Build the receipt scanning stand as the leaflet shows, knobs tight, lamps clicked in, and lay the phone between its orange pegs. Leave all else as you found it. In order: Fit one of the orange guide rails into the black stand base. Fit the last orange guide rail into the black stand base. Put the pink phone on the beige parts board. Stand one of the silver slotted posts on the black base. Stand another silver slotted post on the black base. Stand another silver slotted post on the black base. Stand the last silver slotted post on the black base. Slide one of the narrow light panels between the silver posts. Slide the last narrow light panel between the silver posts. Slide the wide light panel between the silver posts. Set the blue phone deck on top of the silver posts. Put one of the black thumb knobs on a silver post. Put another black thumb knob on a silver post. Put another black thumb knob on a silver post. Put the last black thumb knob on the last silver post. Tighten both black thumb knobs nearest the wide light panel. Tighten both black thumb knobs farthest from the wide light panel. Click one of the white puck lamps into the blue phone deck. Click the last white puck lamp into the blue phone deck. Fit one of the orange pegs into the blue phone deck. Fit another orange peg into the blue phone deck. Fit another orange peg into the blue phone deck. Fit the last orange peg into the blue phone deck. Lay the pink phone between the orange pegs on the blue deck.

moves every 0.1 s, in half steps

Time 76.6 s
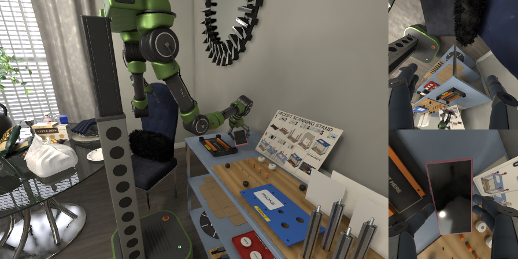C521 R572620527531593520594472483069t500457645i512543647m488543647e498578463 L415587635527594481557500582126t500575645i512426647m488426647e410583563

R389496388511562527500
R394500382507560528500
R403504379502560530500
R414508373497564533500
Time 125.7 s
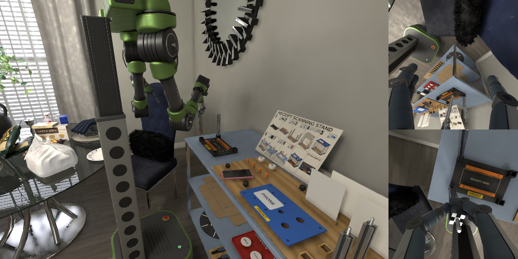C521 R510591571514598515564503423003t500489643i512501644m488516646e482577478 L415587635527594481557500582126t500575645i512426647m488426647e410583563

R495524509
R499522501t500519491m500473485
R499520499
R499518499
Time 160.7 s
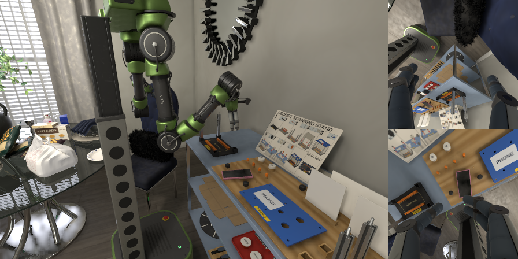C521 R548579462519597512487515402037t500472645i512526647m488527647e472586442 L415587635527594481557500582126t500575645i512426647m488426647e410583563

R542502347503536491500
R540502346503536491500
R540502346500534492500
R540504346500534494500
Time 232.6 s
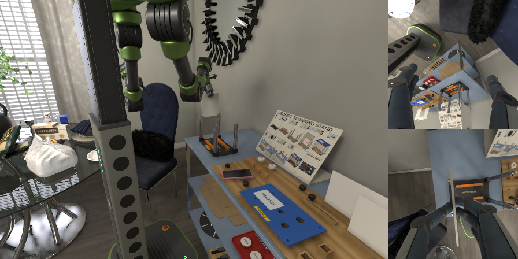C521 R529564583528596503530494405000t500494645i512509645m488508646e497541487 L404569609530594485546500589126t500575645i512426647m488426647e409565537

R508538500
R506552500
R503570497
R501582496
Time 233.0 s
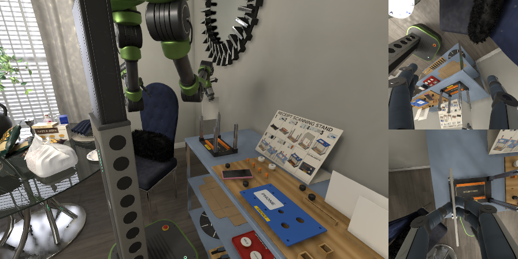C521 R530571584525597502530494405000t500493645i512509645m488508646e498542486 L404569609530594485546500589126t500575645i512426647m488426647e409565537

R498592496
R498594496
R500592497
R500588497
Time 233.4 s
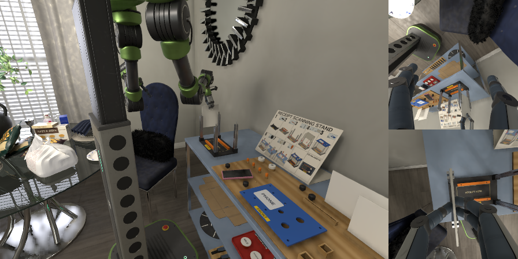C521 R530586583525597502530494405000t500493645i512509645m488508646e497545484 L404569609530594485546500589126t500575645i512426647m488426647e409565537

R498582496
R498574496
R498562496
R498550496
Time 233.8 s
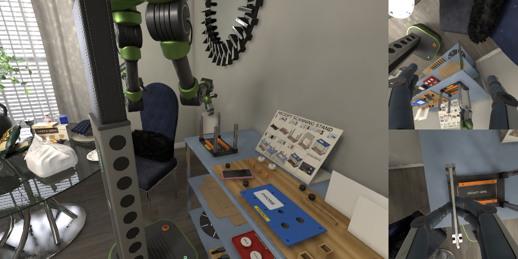C521 R530598583525597502530494405000t500493645i512509645m488508646e497546482 L404569609530594485546500589126t500575645i512426647m488426647e409565537

R500536497
R500524497
R500512497
hold
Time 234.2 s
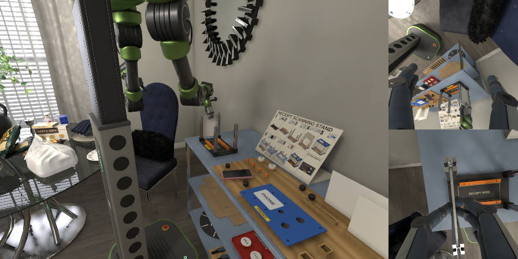C521 R530603583525597502530494405000t500493645i512509645m488508646e496546482 L404569609530594485546500589126t500575645i512426647m488426647e409565537

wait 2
Rt500511494i500491496m500490495
Rt500500501i500499500m500499500
Rt500499500i500501500m500501500
Rt500498500i500503500m500503500
Rt500497499i500504499m500503499
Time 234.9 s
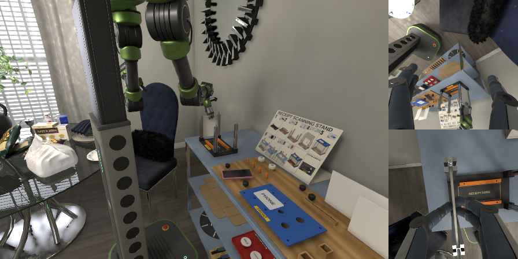C521 R530603583525597502530494405002t500491646i512511646m488510646e496546482 L404569609530594485546500589126t500575645i512426647m488426647e409565537

Rt500490500i500508500m500508500
Rt500487500i500510501m500511501
Rt500490500i500507501m500508501
hold
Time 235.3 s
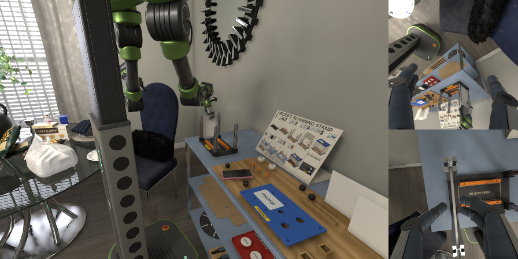C521 R530603583525597502530494405024t500479645i512520646m488520646e496546482 L404569609530594485546500589126t500575645i512426647m488426647e409565537

hold
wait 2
R500464494
R504432487500502500500
R517412458500510500500
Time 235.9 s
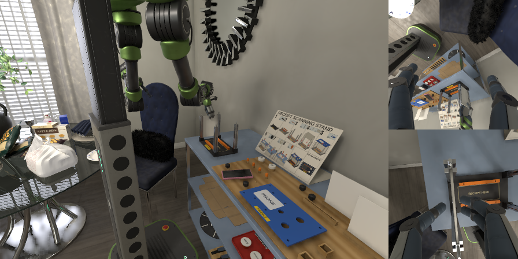C521 R530600583525597502530494405026t500478645i512521646m488521646e496546482 L404569609530594485546500589126t500575645i512426647m488426647e409565537

R533418424500518500500
R547442388497524500500
R557466369497528500500
R563486356497528500500
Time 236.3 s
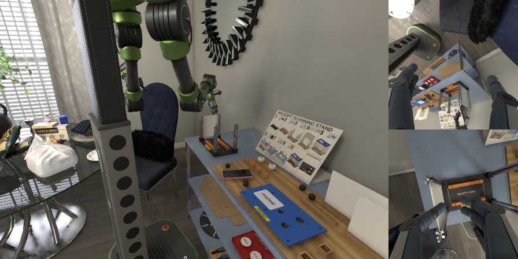C521 R536589570525597499520494402026t500478645i512521646m488521646e497552473 L404569609530594485546500589126t500575645i512426647m488426647e409565537

R563496354497530500500
R565498352499528499500
R565500352499530499500
R565500352497530500500
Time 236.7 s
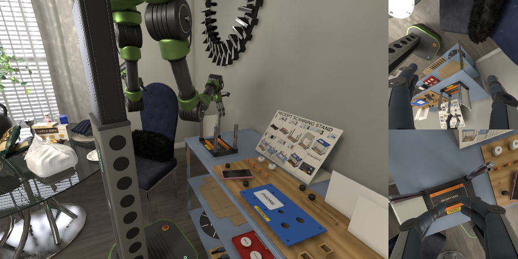C521 R546589548525597495505494400026t500478645i512521646m488521646e496560459 L404569609530594485546500589126t500575645i512426647m488426647e409565537

R565500352497530500500
R563498354496528499500
R563500354496528499500
R563500354496528499500
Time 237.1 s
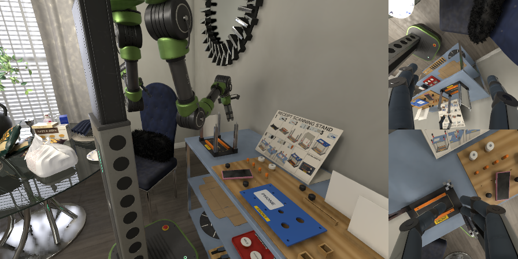C521 R556589526524597490490493401026t500478645i512521646m488521646e495564447 L404569609530594485546500589126t500575645i512426647m488426647e409565537

R565500352497530500500
R565500352497530500500
R563498354497528500500
R563498354499528499500
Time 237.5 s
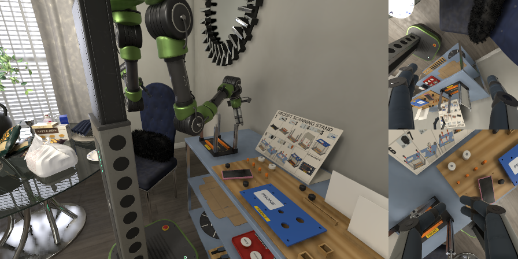C521 R566589503522597486474492404026t500478645i512521646m488521646e493566437 L404569609530594485546500589126t500575645i512426647m488426647e409565537

R563498354499528499500
R563500354497528500500
R565500352497528500500
R563500354497528500500
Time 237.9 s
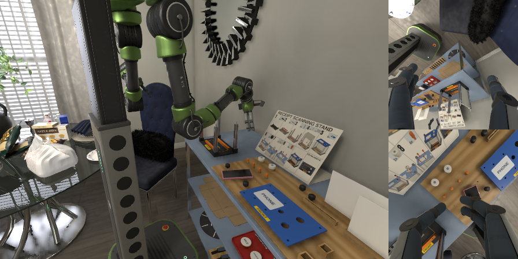C521 R575589484520597483462491408026t500478645i512521646m488521646e491567431 L404569609530594485546500589126t500575645i512426647m488426647e409565537

R565500352497530500500
R563500354497530500500
R565500352497530500500
R563500354497528500500
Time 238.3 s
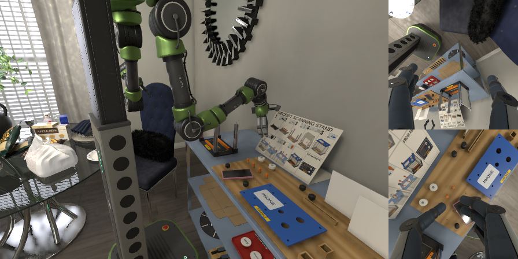C521 R586589459516597479447490416026t500478645i512521646m488521646e493567429 L404569609530594485546500589126t500575645i512426647m488426647e409565537

R565502352497528500500
R565502355497528500500
R566504354497528500500
R565504355497528500500
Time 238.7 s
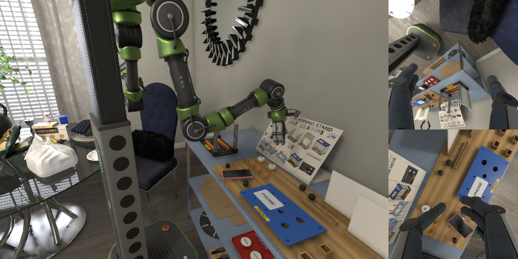C521 R595589439512596476436489424026t500478645i512521646m488521646e499566426 L404569609530594485546500589126t500575645i512426647m488426647e409565537

R563506354497528500500
R563506354499528499500
R563508354499528499500
R563508354497528500500
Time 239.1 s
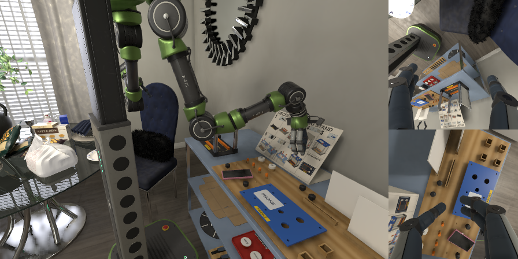C521 R605590417508596474426489434026t500478645i512521646m488521646e507564422 L405569609530594485546500589126t500575645i512426647m488426647e409565537

R563508354497530500500
R563508354497530500500
R563510354497528500500
R563510354497528500500
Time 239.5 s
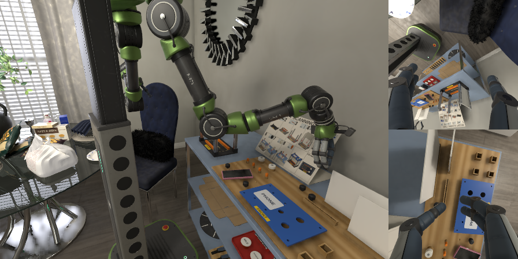C521 R616592392503596472415487448026t500478645i512521646m488521646e518559415 L405569609530594485546500589126t500575645i512426647m488426647e409565537

R563510354499528499500
R563508356499528499500
R561508359499528499500
R557508369497524500500
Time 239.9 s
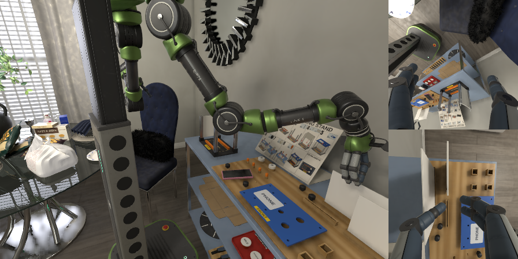C521 R626594370498596472409487462026t500478645i512521646m488521646e530551406 L405569609530594485546500589126t500575645i512426647m488426647e409565537

R549508387497522500500
R536516418499516499500
R522522447499510499500
R510526474
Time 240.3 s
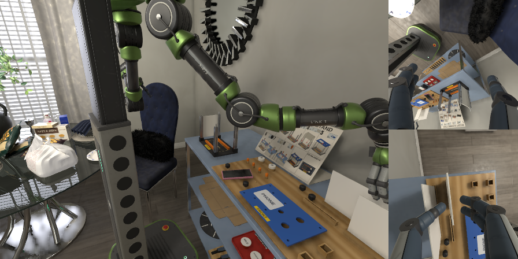C521 R633597355495596472405486471026t500478645i512521646m488521646e539542399 L405569608529594485546500589126t500575645i512426647m488426647e409565537

R502522489
R500516497
R499510499
hold
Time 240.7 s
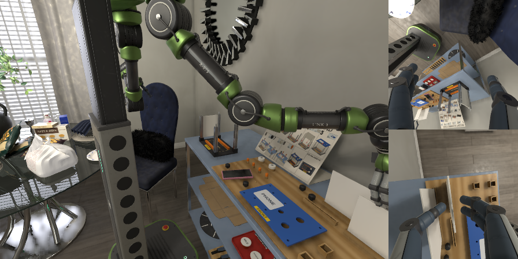C521 R633600353495596471405486472026t500478645i512521646m488521646e540541398 L405569609529594485546500589126t500575645i512426647m488426647e409565537

hold
hold
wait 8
R496498504
hold
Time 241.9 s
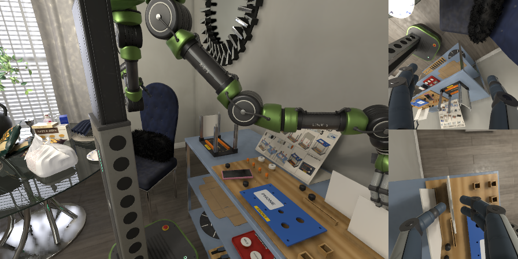C521 R633600353495596471405486472026t500478645i512521646m488521646e540541398 L405569609529594485546500589126t500575645i512426647m488426647e409565537

hold
hold
hold
R499512501
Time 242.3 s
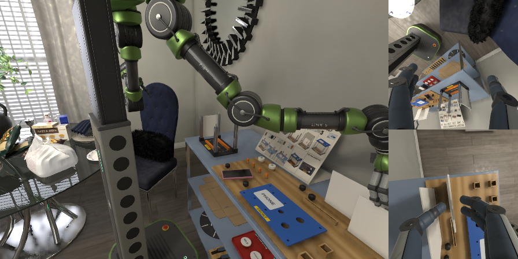C521 R633600354495596471405486472026t500478645i512521646m488521646e540542398 L405569609529594485546500589126t500575645i512426647m488426647e409565537

R497526503501500499500
R497536503
R497538503
R497534500
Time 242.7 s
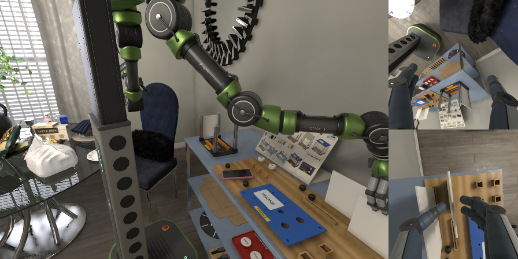C521 R633606354495596472405487472026t500478645i512521646m488521646e540542398 L405569609529594485546500589126t500575645i512426647m488426647e409565537

R497526500
R499518499
R497512500
R499506499
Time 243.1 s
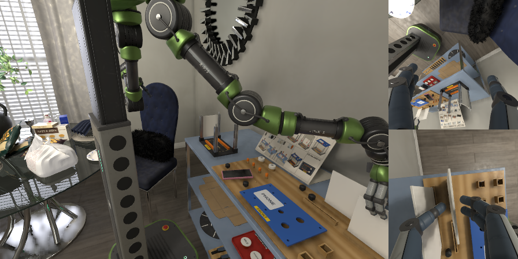C521 R633609354495596472405487472026t500478645i512521646m488521646e540541398 L405569609529594485546500589126t500575645i512426647m488426647e409565537

hold
hold
hold
Rt500504500i500497500m500496500
Ri500496500
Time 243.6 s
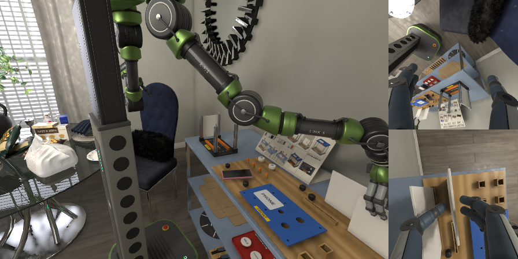C521 R633609354495596472405487472023t500480645i512519646m488519646e540541398 L405569609529594485546500589126t500575645i512426647m488426647e409565537

Rt500504500m500495500
Rt500504500i500496500m500495500
Rt500504500i500496500m500495500
Rt500504500m500495500
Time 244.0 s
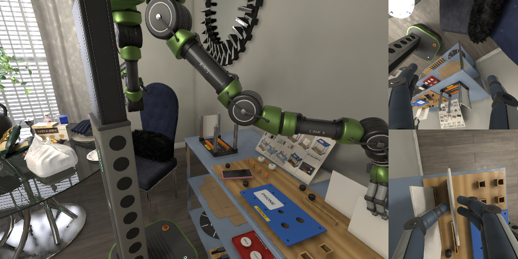C521 R633609354495596472405487472012t500484645i512515646m488514646e540541398 L405569609529594485546500589126t500575645i512426647m488426647e409565537

Rt500504500i500496500m500495500
Rt500504500i500496500m500495500
Rt500504500i500496500m500495500
Rt500504500i500496500m500495500
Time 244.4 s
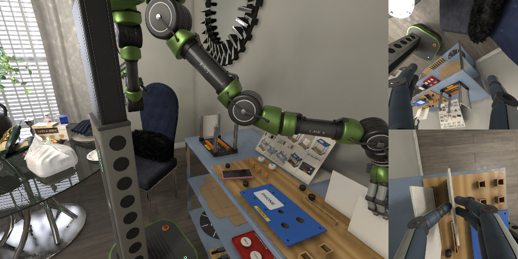C521 R633609354495596472405487472003t500489645i512510646m488508647e540541398 L405569609529594485546500589126t500575645i512426647m488426647e409565537

Rt500504500i500496500m500495500
Rt500499500i500496500m500500499
Ri500496500m500500499
R497500500t500507497i500497498m500494497
Rt500518492i500491496m500486495
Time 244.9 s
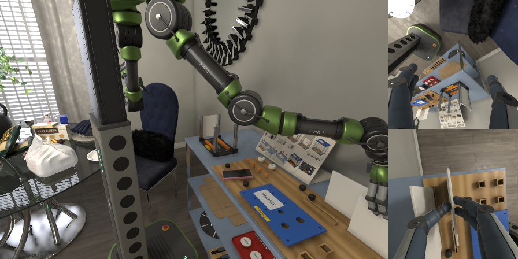C521 R633609354495596472405487472001t500489645i512507646m488507646e540541398 L405569609529594485546500589126t500575645i512426647m488426647e409565537

Rt500525486i500485492m500480491
Rt500525485i500482490m500479489
Rt500524486m500478489
hold
Ri500482491
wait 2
R495470509
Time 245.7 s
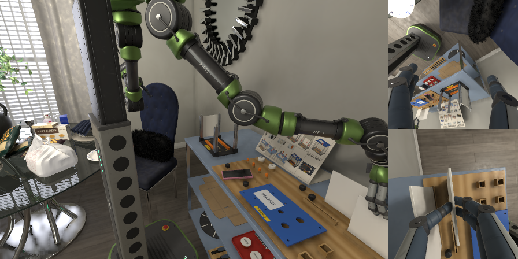C521 R633609354495596472405487472000t500492644i512507646m488506647e540541398 L405569609529594485546500589126t500575645i512426647m488426647e409565537

R487444523500496500500
R471432555499488499500
R450436588499478499500
R437446614500472500500
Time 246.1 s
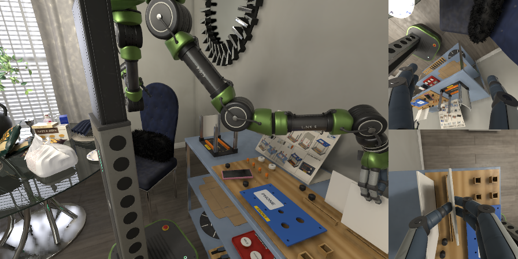C521 R629600362498596471407488465000t500492644i512507646m488506647e535547402 L405569608529594485546500589126t500575645i512426647m488426647e409565537

R432450625500468500500
R431454630499466501500
R431456630499464501500
R431456630499464501500
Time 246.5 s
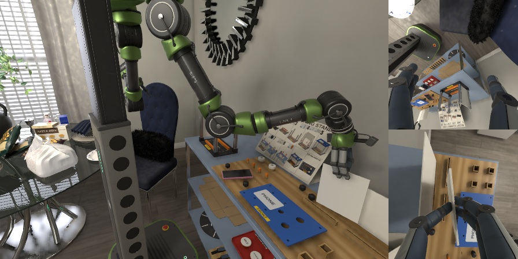C521 R619593382504595470415487449000t500492644i512507646m488506647e522557411 L405569609529594485546500589126t500575645i512426647m488426647e409565537

R431456630500466500500
R431456630500466500500t500523487m500478488
R431456630500466500500
R431456630500466500500
